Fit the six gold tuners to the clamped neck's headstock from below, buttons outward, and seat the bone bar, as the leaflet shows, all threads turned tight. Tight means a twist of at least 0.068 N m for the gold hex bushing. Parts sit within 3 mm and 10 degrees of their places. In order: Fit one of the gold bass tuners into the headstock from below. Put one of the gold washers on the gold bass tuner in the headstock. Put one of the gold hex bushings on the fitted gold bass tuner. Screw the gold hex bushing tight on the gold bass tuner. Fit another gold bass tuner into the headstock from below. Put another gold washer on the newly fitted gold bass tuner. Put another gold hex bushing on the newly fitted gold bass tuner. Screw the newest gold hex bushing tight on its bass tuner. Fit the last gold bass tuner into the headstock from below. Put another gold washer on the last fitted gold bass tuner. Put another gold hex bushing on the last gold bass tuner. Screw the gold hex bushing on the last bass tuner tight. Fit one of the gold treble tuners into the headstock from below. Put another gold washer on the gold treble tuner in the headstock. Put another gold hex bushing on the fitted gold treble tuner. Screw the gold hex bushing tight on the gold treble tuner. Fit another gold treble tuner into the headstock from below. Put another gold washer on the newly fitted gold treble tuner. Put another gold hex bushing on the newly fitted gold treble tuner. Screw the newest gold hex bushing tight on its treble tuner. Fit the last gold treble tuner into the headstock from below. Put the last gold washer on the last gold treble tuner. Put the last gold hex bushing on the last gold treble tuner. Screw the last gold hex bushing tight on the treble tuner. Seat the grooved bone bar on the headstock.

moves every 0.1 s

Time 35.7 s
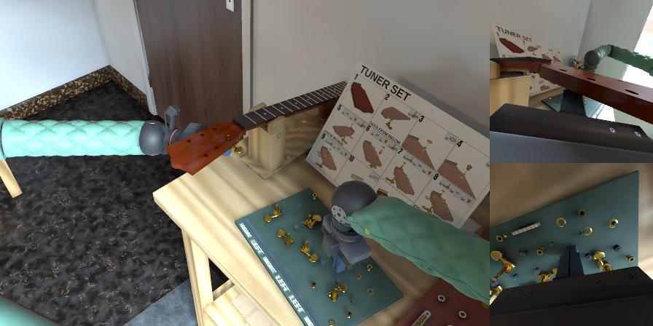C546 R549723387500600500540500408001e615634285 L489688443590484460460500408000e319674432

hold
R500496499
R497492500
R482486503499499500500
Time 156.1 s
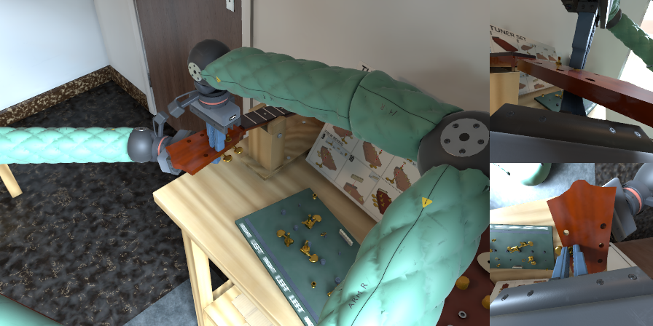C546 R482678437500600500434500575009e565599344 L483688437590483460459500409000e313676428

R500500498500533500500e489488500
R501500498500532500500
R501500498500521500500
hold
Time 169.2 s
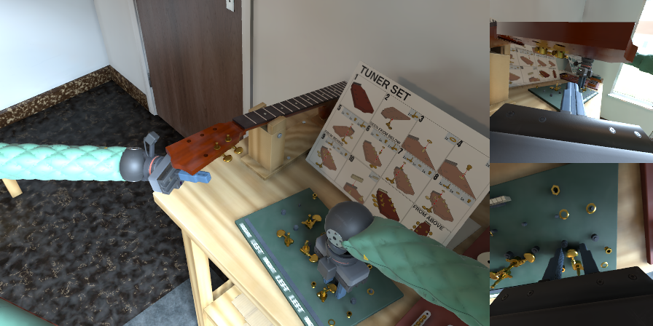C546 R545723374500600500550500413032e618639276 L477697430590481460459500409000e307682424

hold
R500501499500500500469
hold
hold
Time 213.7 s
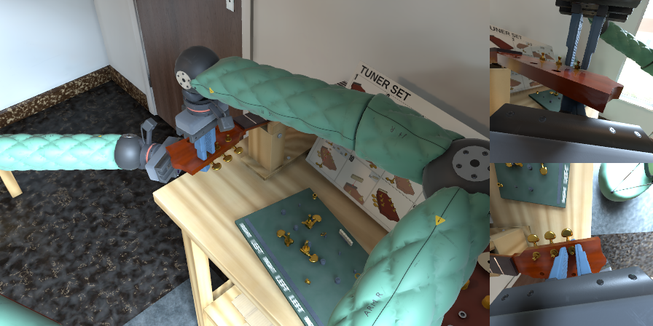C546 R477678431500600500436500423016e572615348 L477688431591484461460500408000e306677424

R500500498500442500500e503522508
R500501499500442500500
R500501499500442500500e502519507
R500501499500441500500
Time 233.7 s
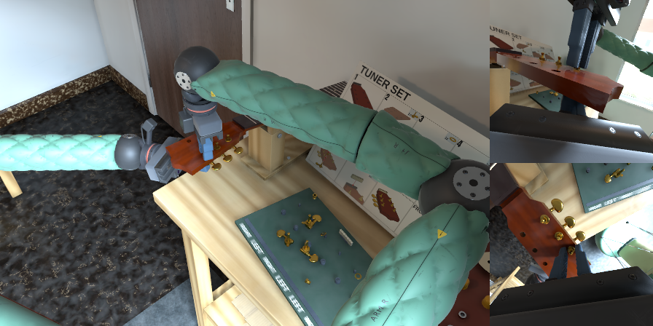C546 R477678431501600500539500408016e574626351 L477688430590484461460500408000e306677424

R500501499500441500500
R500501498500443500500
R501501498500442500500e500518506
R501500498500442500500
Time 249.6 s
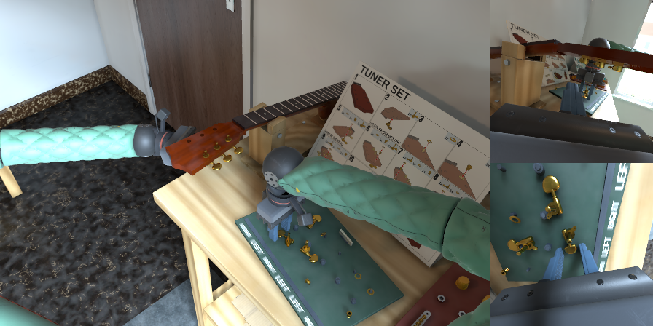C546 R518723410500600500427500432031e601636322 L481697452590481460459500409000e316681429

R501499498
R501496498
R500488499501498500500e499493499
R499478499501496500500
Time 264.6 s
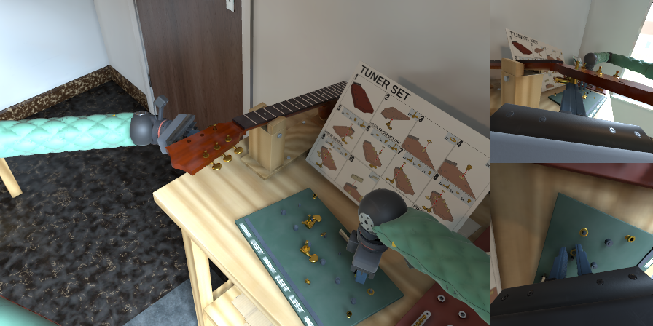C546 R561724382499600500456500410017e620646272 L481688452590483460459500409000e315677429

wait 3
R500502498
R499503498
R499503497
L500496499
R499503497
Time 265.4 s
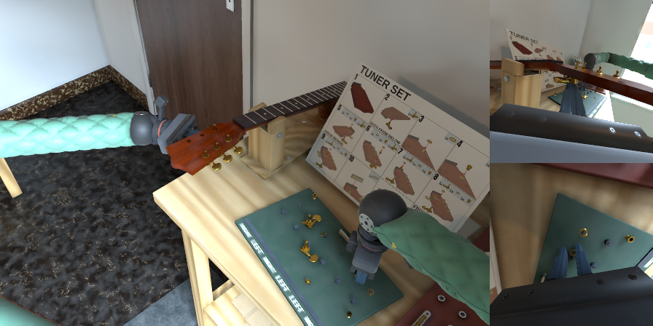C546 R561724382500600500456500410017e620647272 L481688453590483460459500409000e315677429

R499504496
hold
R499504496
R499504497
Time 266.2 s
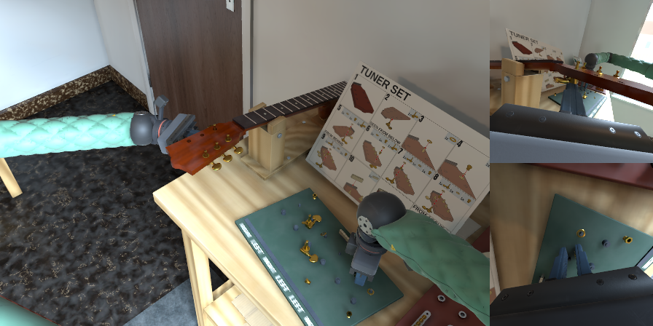C546 R561724381500600500456500410017e620647271 L481688453590483460459500409000e315677429

hold
hold
R499501498
R499499499
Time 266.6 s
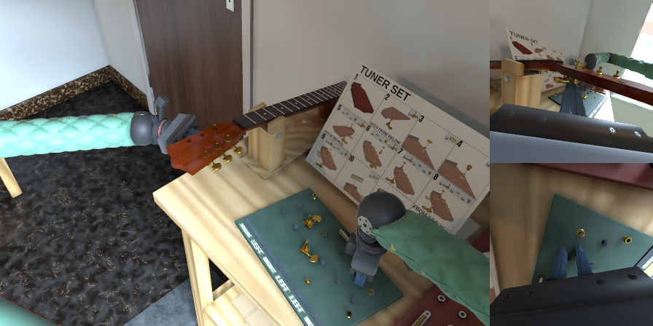C546 R560724380500600500456500410017e620647271 L481688453590483460459500409000e315677429

hold
R500499499
hold
hold
R500500499500500500483 L500496498
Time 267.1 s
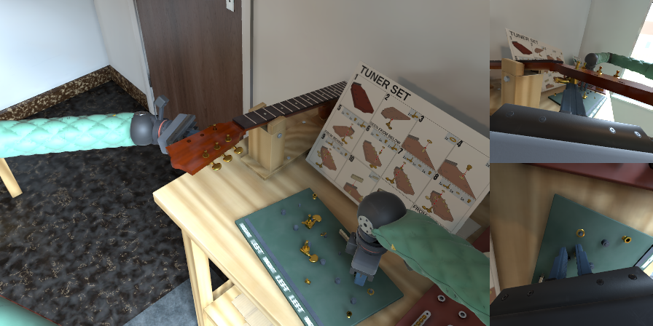C546 R561723380500600500456500410017e620647271 L481688453590483460459500409000e315677429

hold
hold
L500496499
L500497499
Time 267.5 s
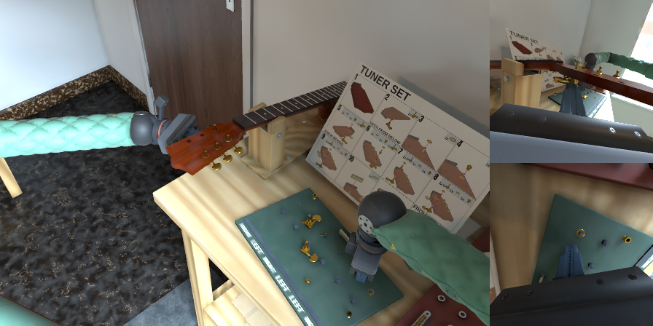C546 R561723380500600500456500410001e620647271 L481688452590483460459500409000e315677429

hold
hold
R500497499
R497493500500499500500
R486487504500492499500e496490517
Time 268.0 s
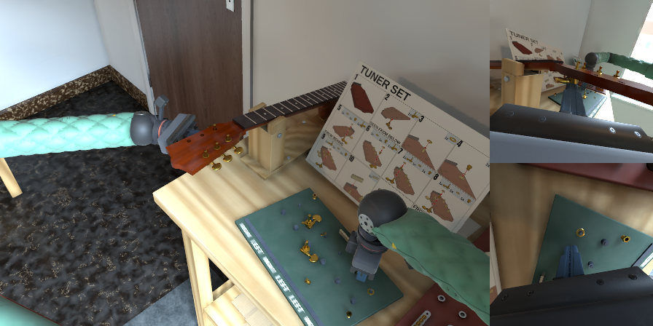C546 R561722381500600500456500410001e620646271 L481688453590483460459500409000e315677429

R472484510499483499500e493486531
R456486517497475499500e489486549
R445492521496469499500e484488562
R438496523496466499500e480490568
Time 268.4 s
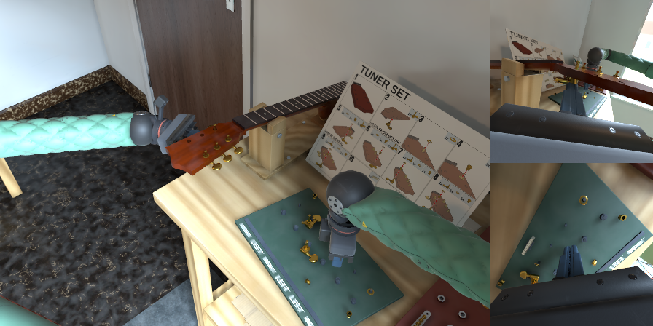C546 R544717387502600497488497401001e616640288 L481688453590483460459500409000e315677429

R439499522496467500500e476493567
R438503522496466501500e472498569
R443506521496468501500e471499563
R457511515497475501500 L500496498
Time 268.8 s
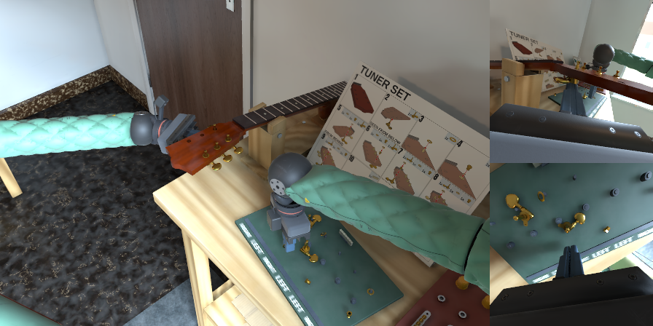C546 R519717397504600492534491406001e605638315 L481688453590483460459500409000e315677429

R472514509498483501500
R488512502499492501500
R497507499
R501503499
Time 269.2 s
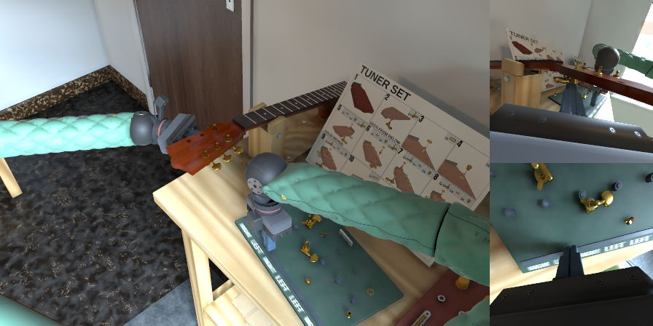C546 R512722399505599490549489413001e601640323 L481688453590483460459500409000e315677429

hold
R501501499501500500500
L501497499
hold
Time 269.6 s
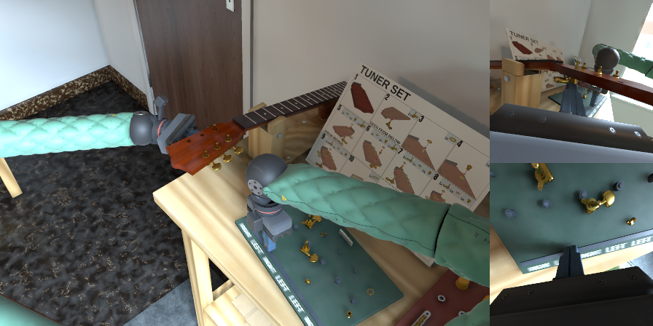C546 R512722400505599491549490413001e601640323 L481688453590483460459500409000e315677429

L501497498
hold
hold
R501500498
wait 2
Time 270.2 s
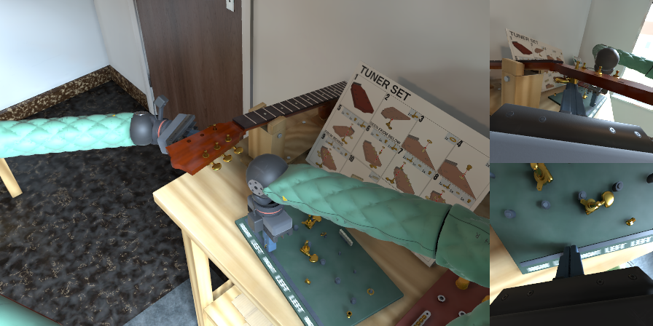C546 R512722400505599491548490413001e602640323 L481688453590483460459500409000e315677429

hold
R500500498500500500533
hold
hold
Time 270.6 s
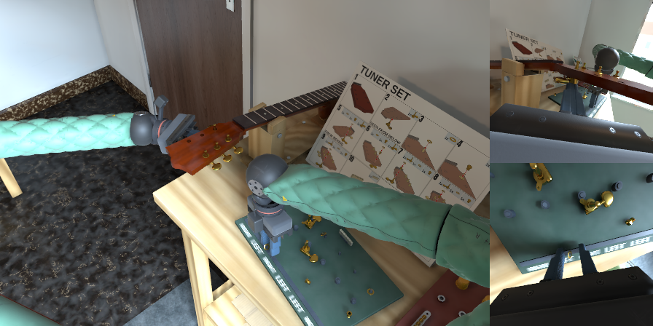C546 R512722399505599491548490413034e602640323 L481688453590483460459500409000e315677429

R501501499 L500496498
hold
R500500499
R500499499500503500500
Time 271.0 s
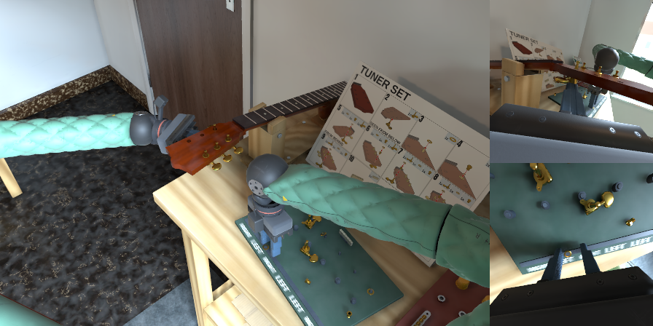C546 R512722399505599491548490413034e602640323 L481688453590483460459500409000e315677429

R500499499501508499500
R499499499502519499500
R498499499504532499500e499497500
R498499499504542498500 L501497499
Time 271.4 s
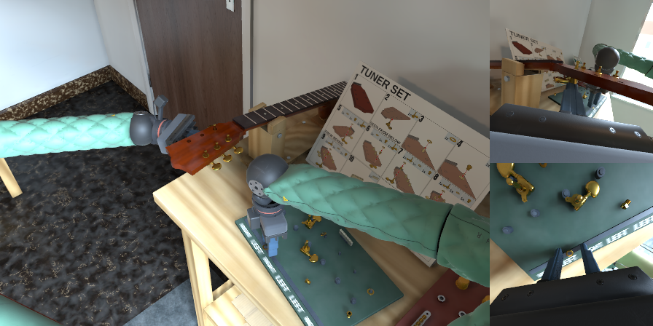C546 R512722400504600493517492402034e602639322 L481688453590483460459500409000e315677429

R498500500504546498500
R497501500504547499500e500498500
R497501500505548500500 L501497498
R497500499504547500500
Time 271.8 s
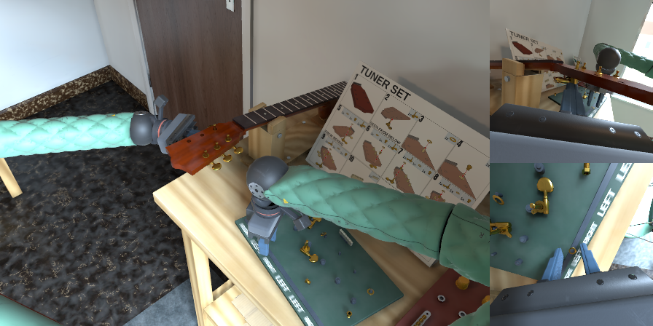C546 R511722400502600497451498413034e602637321 L481688453590483460459500409000e315677429

R498500499503547500500e499496500
R498500500503541500500
R498500500502529500500
R499500499501518501500
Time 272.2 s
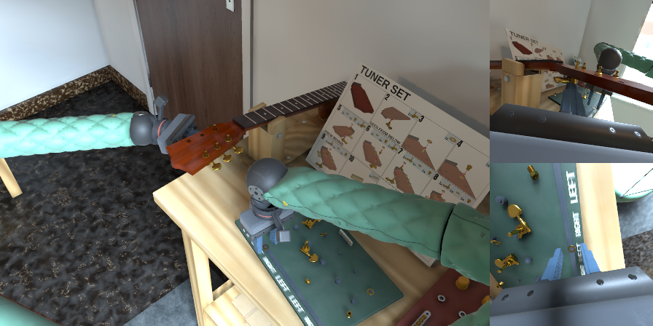C546 R510722400501600499416500445034e602636321 L481688453590483460459500409000e315677429

hold
R501500498501502500500
L501496498
hold
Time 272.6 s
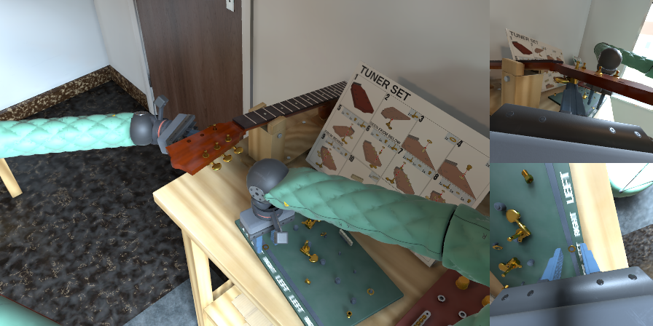C546 R510721400500600500412500452034e602636320 L481688453590483460459500409000e315677429

hold
R500502499500500500491
R500504499
R500505498
R501505498
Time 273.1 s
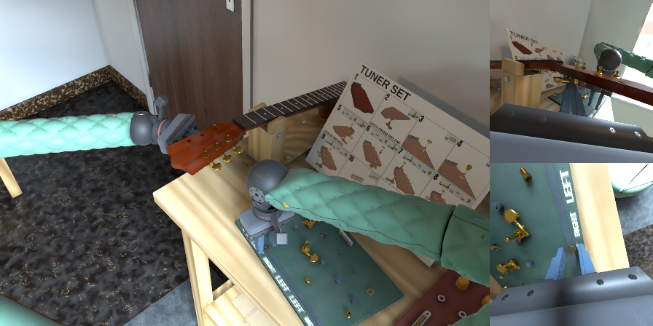C546 R510723400500600500412500452025e602636321 L481688453590483460459500409000e315677429

L500497498
hold
hold
hold
R500500499500500500487
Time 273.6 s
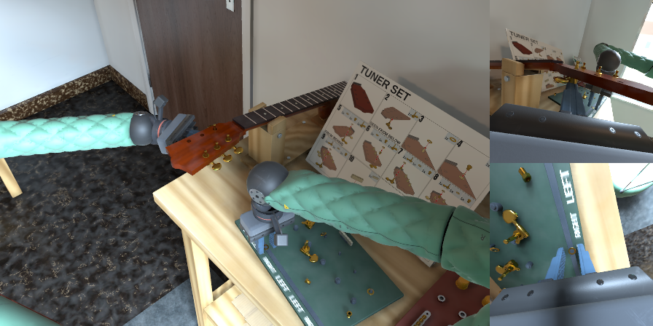C546 R510723400500600500412500452025e602637320 L481688453590483460459500409000e315677429

hold
hold
hold
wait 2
R500497498
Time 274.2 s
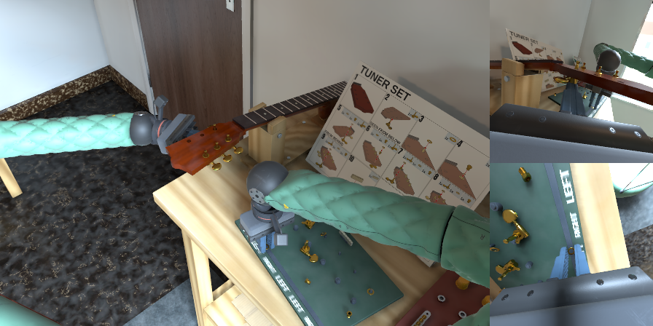C546 R510723400500600500412500452014e602637321 L481688453590483460459500409000e315677429

R500492499 L501496499
R498478505
R496464512e492483506
R492453520e487477511
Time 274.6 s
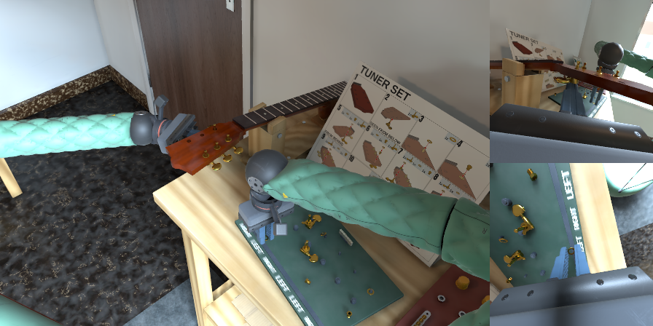C546 R509715403500600500413500452014e601633321 L481688453590483460459500409000e315677429

R489446527e482476517
R486447531e479478521
R484447535e476478524 L501497498
R482451537e472480528
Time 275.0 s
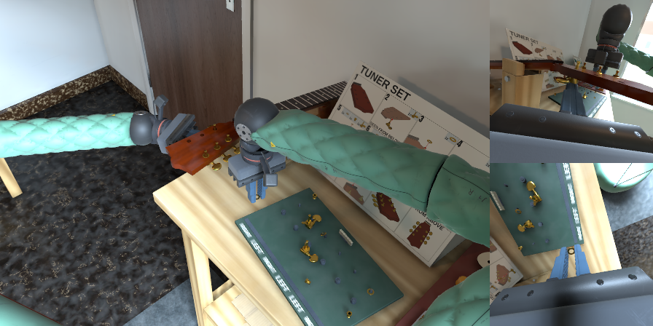C546 R504695414500600500412500452014e593622328 L481688453590483460459500409000e315677429

R480454539e470483530
R477458542e465485534
R474463545e461488537
R469473548e456493541
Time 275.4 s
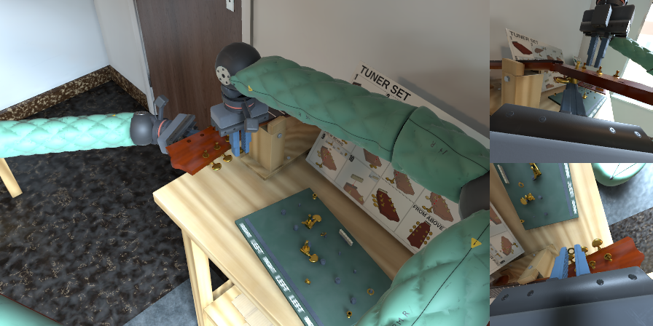C546 R494675434500600500412500452014e579614341 L481688453590483460459500409000e315677429

R466485548e454499543
R470500540
R476509530
R488512515
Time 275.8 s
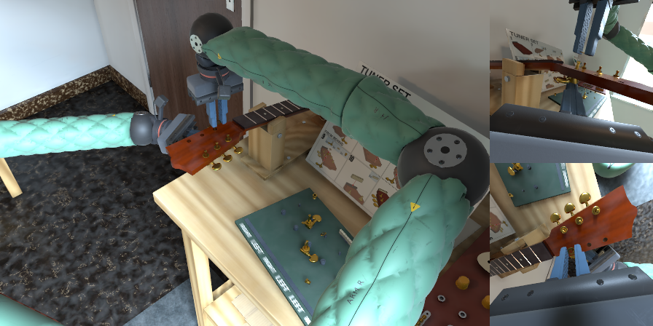C546 R482673451500600499412500452014e563614355 L481688453590483460459500409000e315677429

R496508504 L501496498
hold
R500502498
L500496498
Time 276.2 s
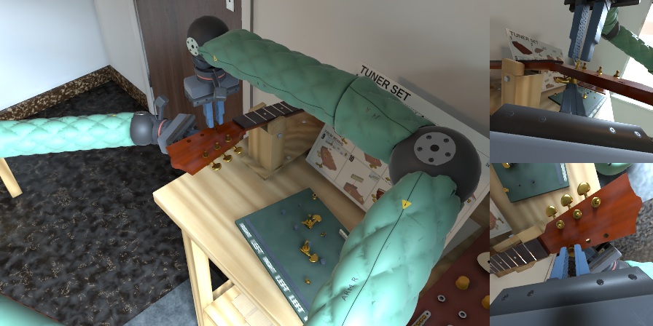C546 R481675453500600500412500452014e562615356 L481688453590483460459500409000e315677429

hold
hold
R501502498
R501503498 L501497498
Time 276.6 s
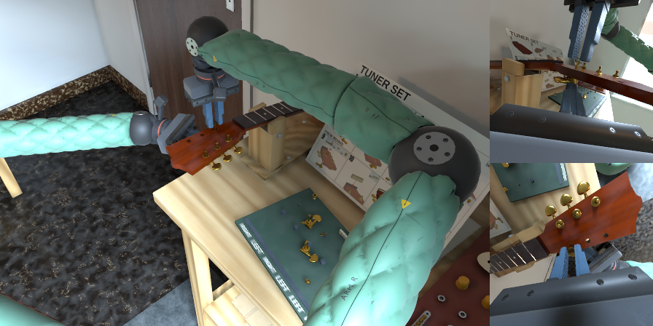C546 R480675453500600500412500452014e562616356 L481688453590483460459500409000e315677429

R501505498
R500505498
R500505498
R500505498
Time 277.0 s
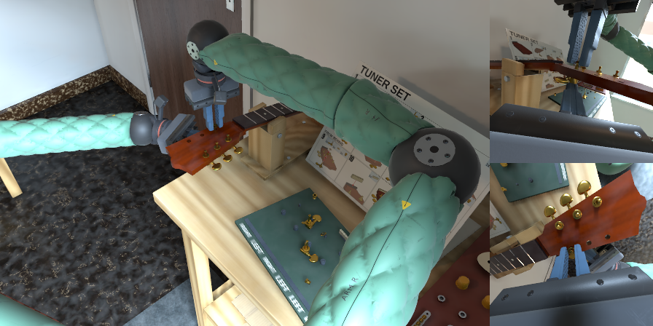C546 R480677453500600500412500452014e563617356 L481688453590483460459500409000e315677429

R501505498
R501504498
hold
hold
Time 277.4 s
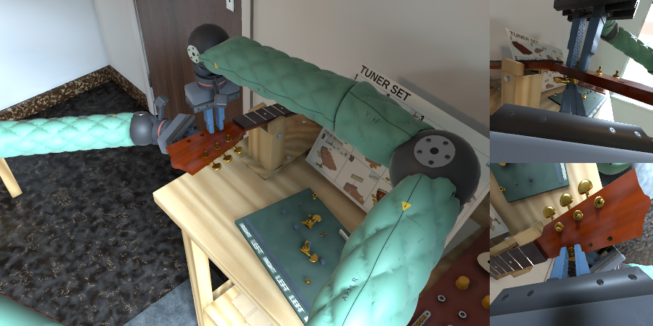C546 R481679453500600500412500452014e563617357 L481688453590483460459500409000e315677429

R500500499
hold
L501496499
R500500498
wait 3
R500500498500499500507
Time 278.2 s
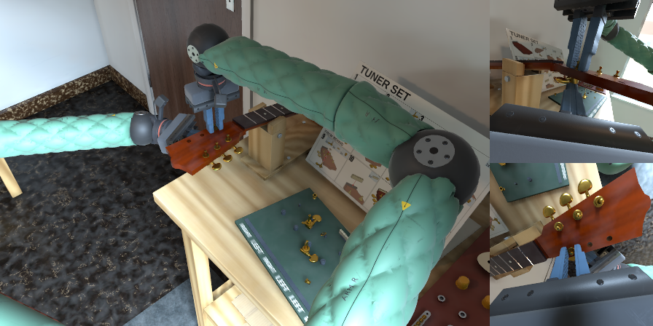C546 R481679453500600500412500452014e563617357 L481688453590483460459500409000e315677429

hold
L500497498
R500500499
R500499499
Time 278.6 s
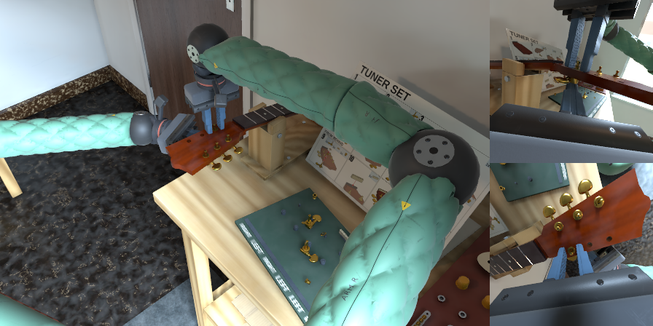C546 R480679453500600500413500451021e563617357 L481688453590483460459500409000e315677429

R500496498 L501497498
R502491497
R510480492
R521474486
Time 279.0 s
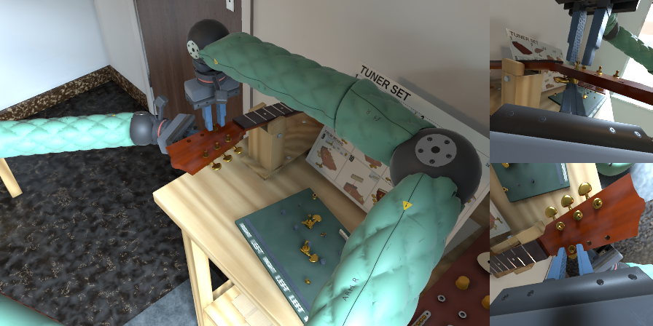C546 R482675452500600500413500451021e564616355 L481688453590483460459500409000e315677429

R540485481501499501500e526497477
R555505479 L501496498
R560525481500498500500
R556536485
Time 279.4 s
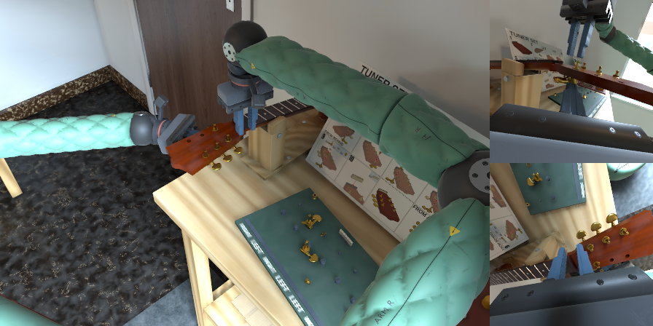C546 R502675444500600501414500449021e578617343 L481688452590483460459500409000e315677429

R552543488500498500500
R552547489500498500500e528528482
R549549490500498500500e523526484 L501497498
R547550491500498500500
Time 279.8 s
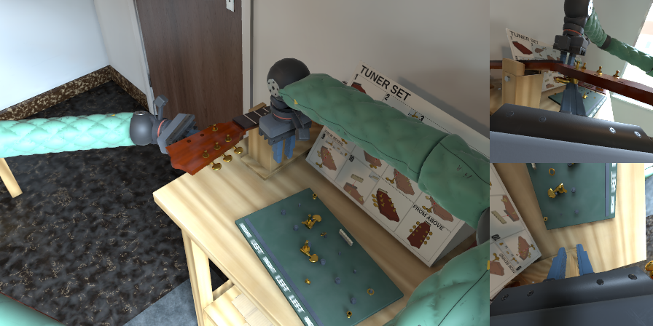C546 R523694441500600500415500447021e591627334 L481688453590483460459500409000e315677429

R545552492
R541551493500499500500
R530541495500499500500
R519529496
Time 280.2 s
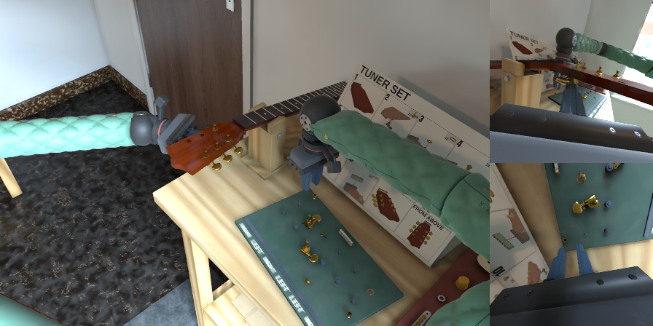C546 R539714438499600500416499445021e598639328 L481688453590483460459500409000e315677429

R508514497
R503506498
L501496498
hold
